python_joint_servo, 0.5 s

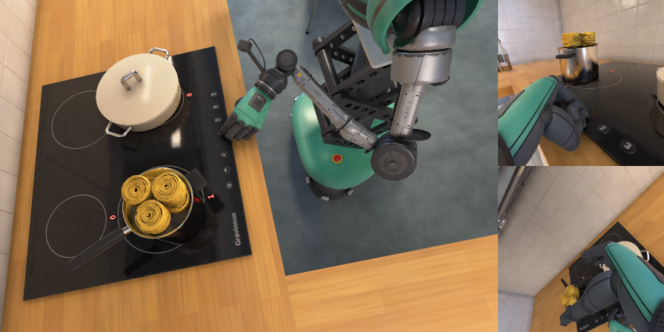R joints 109 25 -53 117 -126 85 -26, 449 87 1330, 37 91 -16, 87 -40 -28, 96, tips 15 -12 123, 21 106 124, 4 106 125, -13 107 122, -28 104 102. L joints 18 43 -35 135 -34 -98 107, 492 255 925, 72 11 -69, -32 -83 -46, 0, tips 21 -44 80, 17 -49 124, 6 -44 75, -10 -40 66, -22 -39 60. Torso joints 217. Camera 413 650 1619, 4 -38 -92, -98 18 -12
right.servo_j([1.906, 0.437, -0.933, 2.044, -2.198, 1.476, -0.461])
right.gripper.move(0.096)
right.move_thumb(0.015, -0.012, 0.123)
right.move_index(0.021, 0.106, 0.124)
right.move_middle(0.004, 0.106, 0.125)
right.move_ring(-0.013, 0.107, 0.122)
right.move_little(-0.028, 0.104, 0.102)
left.servo_j([0.313, 0.742, -0.611, 2.355, -0.587, -1.705, 1.872])
left.gripper.move(0.000)
left.move_thumb(0.021, -0.044, 0.080)
left.move_index(0.017, -0.049, 0.124)
left.move_middle(0.006, -0.044, 0.075)
left.move_ring(-0.010, -0.040, 0.066)
left.move_little(-0.022, -0.039, 0.060)
torso.move(0.217)

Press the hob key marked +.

left.servo_j([0.259, 0.858, -0.458, 2.409, -0.442, -1.666, 1.870])
left.move_thumb(0.021, -0.044, 0.081)
left.move_index(0.017, -0.048, 0.124)
left.move_little(-0.022, -0.039, 0.059)
